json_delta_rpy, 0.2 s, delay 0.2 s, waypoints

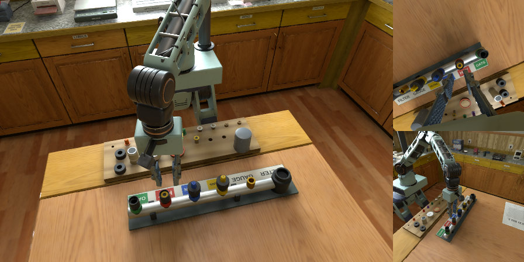R 575 -131 132, 0 0 -100, -19 -98 0, 31. Base. Camera 976 -139 694, -69 15 -71, 23 97 -2

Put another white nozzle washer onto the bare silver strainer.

{"arm": {"position": {"x": -85.7, "y": 67.8, "z": 6.6}, "rotation": {"roll": 0.0, "pitch": 0.0, "yaw": 3.0}}, "base": {"forward": -0.3, "left": 0.3, "turn_left": 0.0}}
